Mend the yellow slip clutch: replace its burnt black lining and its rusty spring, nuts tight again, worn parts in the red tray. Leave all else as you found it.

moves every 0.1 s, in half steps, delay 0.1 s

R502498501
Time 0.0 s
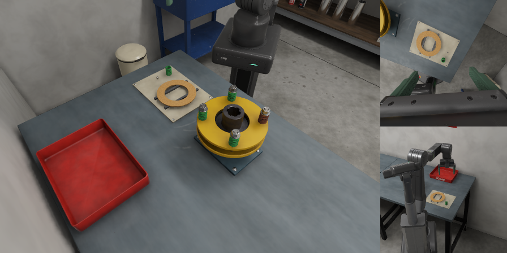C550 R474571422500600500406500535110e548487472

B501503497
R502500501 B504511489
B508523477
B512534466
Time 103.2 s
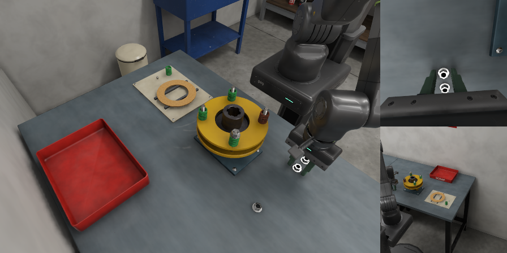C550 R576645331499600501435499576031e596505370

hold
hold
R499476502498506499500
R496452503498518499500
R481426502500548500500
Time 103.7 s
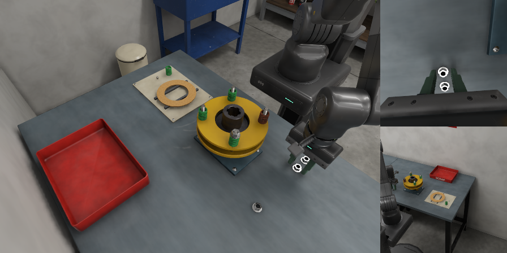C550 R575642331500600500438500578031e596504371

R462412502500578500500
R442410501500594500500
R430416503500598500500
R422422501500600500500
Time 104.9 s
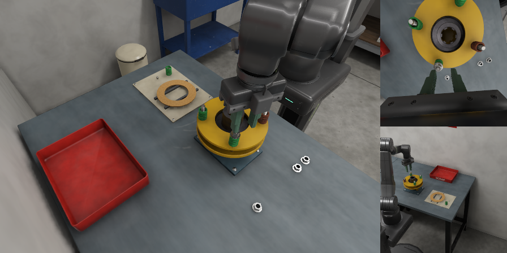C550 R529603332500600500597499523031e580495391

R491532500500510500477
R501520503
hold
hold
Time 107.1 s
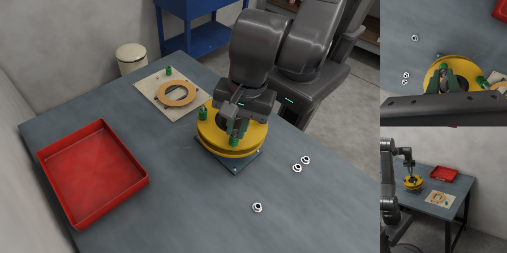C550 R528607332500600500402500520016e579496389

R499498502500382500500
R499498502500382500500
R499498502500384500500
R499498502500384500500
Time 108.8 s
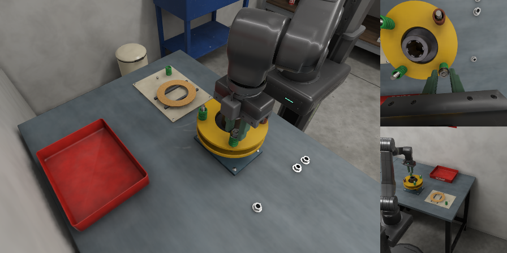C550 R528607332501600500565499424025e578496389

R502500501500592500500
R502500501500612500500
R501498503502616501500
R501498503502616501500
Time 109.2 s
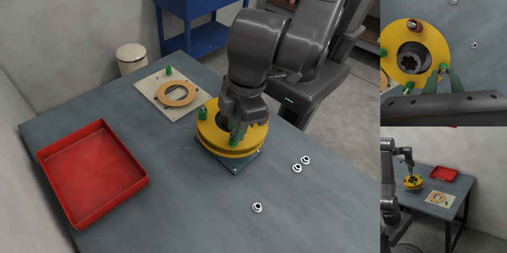C550 R528607332501600500515499401025e578496389

R501498503499616502500
R501498503499618502500
R501498503500618500500
R499500502500616500500
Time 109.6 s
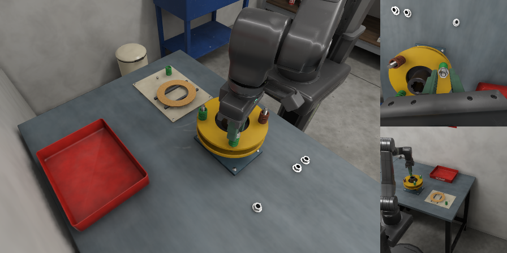C550 R528607332499600500426499433025e579496389

R499500502500616500500
R501498503500618500500
R501498503500618500500
R501498503500616500500
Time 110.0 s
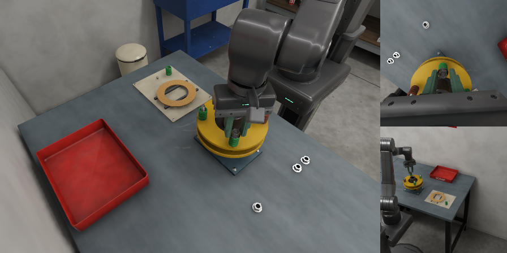C550 R528607332500600500400500503025e579496389

R502498501500616500500
R502498501500616500500
R501498503500616500500
R501498503499618502500
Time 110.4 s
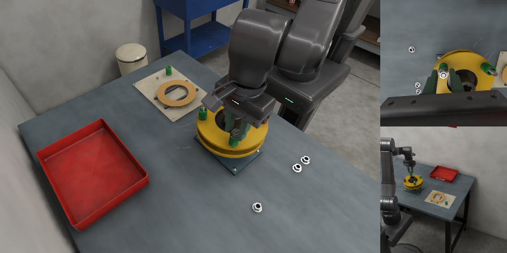C550 R528607332500600501438499578025e579496389

R501498503499618502500
R501498503500616500500
R501500503498616499500
R501500503500618500500
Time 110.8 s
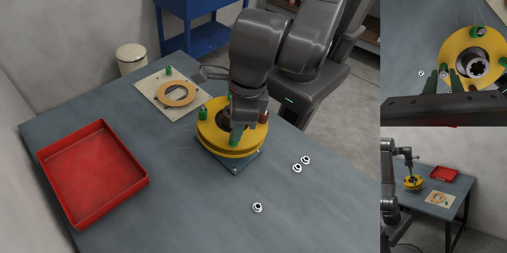C550 R528607332500600501520499598025e579496389

R501498503500618500500
R502498501499616502500
R502498501499608502483
R501498503500568500500
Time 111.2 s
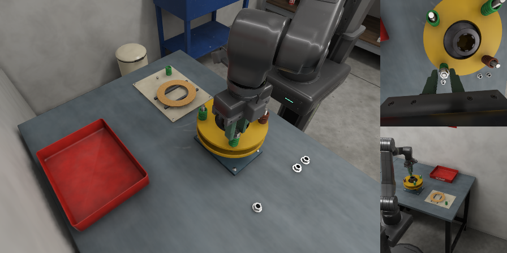C550 R528607332500600500588500548025e578496389

R501498503500526500500
hold
hold
hold
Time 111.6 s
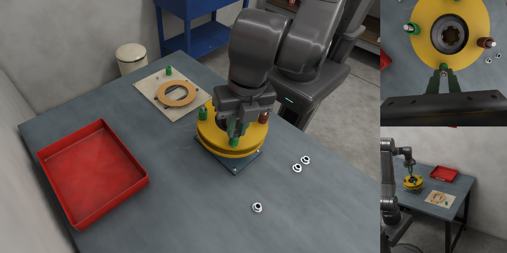C550 R528607332500600500598500518016e579496389

R499498502500490500500
R499498502500450500500
R499498502500408500500
R499498502498388499500
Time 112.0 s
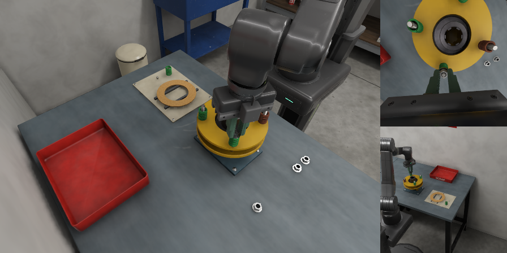C550 R528607332500600501594500533016e579496389

R499498502498382499500
R499498502500382500500
R499498502500382500500
R499498502500382500500
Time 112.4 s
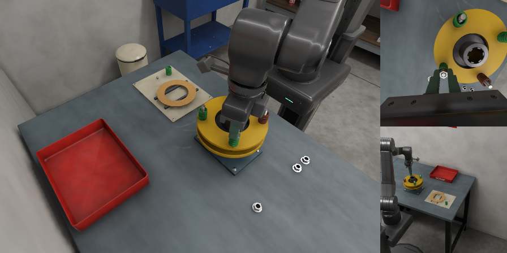C550 R528607332500600501527499596016e579496389

R499498502500382500500
R499498502500382500500
R499498502500382500500
R499498502500382500500
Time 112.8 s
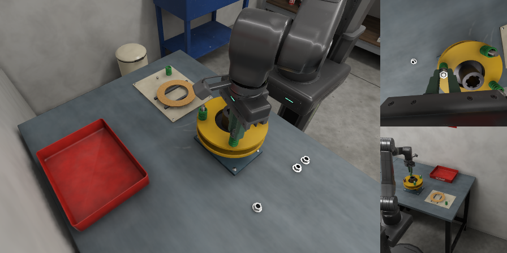C550 R528607332500600500453500588016e579496389

R499498502500382500500
R499498502500382500500
R499498502500384500500
R499498502500384500500
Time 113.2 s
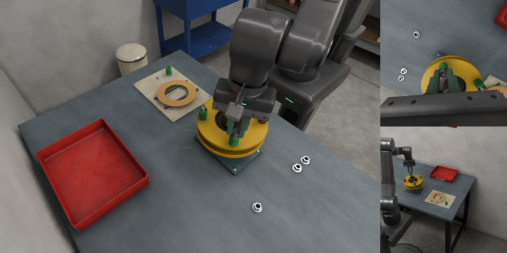C550 R528607332500600500400500509016e579496389

R499498502500382500500
R499498502500382500500
R499498502500382500500
R499498502500382500500
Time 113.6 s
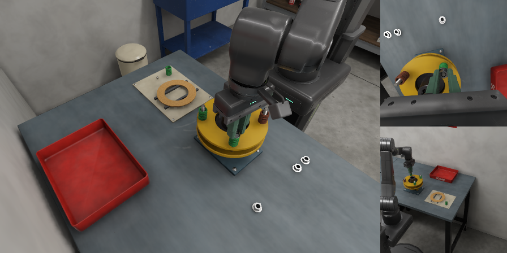C550 R528607332500600500421500438016e579496390

R499498502500382500500
R499498502500382500500
R499498502500382500500
R499498502500382500500
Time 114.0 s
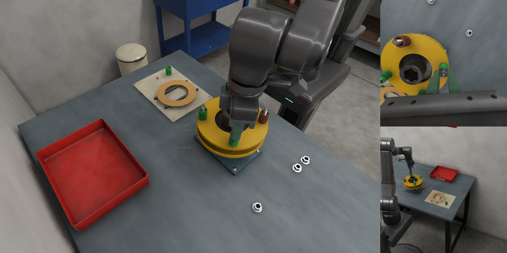C550 R528607332500600500508500400016e579496390

R499498502500392500510
R499498502500432500509
R499498502500474500500
hold
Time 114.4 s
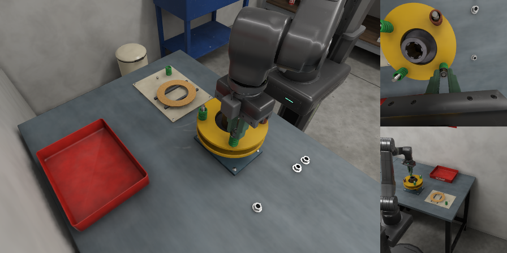C550 R528606332500600500564500423016e579496390

hold
hold
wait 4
R504498502
hold
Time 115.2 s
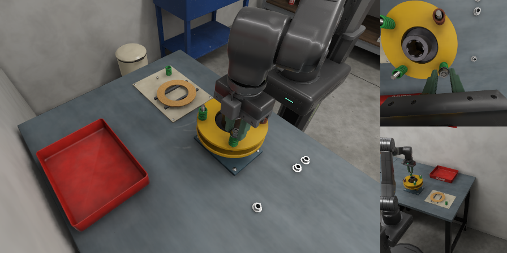C550 R528606332500600500565500424025e579496390

hold
hold
R501500503500548500500
R501500503500596500500
R501498503500616500500
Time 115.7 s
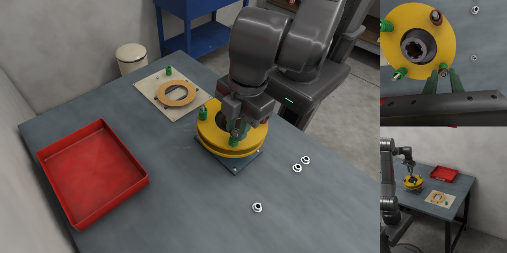C550 R528606332500600500555500416025e579496390

R501498503500618500500
R501498503500616500500
R501498503500616500500
R501498503500618500500
